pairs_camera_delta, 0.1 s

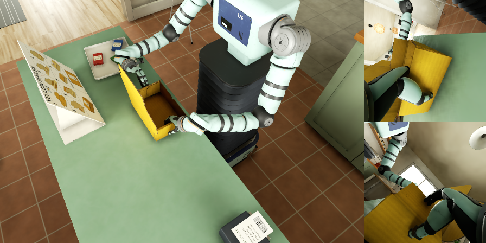R -175 -169 1162, 43 89 11, 30 -3 -95, 66, tips 13 0 104, 18 79 105, 3 78 105. L -57 42 1098, -43 63 65, 49 77 -42, 6, tips 12 -32 103, 17 -50 105, 4 -50 105. Base. Camera 1775, -1 -56 -83

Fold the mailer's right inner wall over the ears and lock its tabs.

R: position x=+5 y=+11 z=+0 rotation rx=+4.2 ry=-2.0 rz=+1.3 grip=-8 thumb thumb_x=+0 thumb_y=+4 thumb_z=+0 index index_x=+0 index_y=-2 index_z=+1 middle middle_x=+0 middle_y=-1 middle_z=+1 | L: position x=-1 y=+1 z=+1 rotation rx=-0.1 ry=-0.1 rz=+0.0 grip=-5 thumb thumb_x=+1 thumb_y=-7 thumb_z=-2 index index_x=+0 index_y=+4 index_z=-1 middle middle_x=+0 middle_y=+3 middle_z=-1 | base forward=+0 left=+0 turn_left=+0.0
